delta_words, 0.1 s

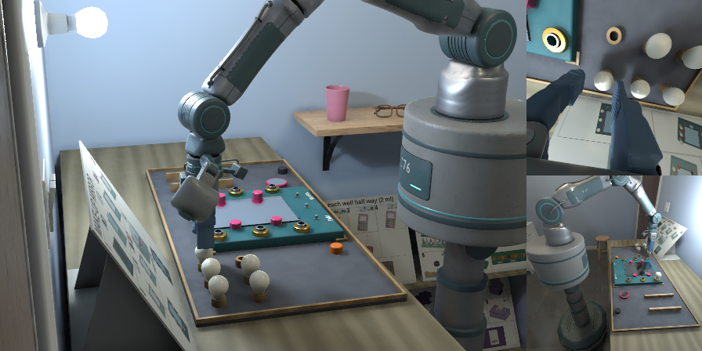R -103 585 1267, 0 100 0, 20 0 -98, 46. Base. Camera 663, 0 34 94, 100 -1 0

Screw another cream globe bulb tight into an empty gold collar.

R down 23 away 1 B500500500
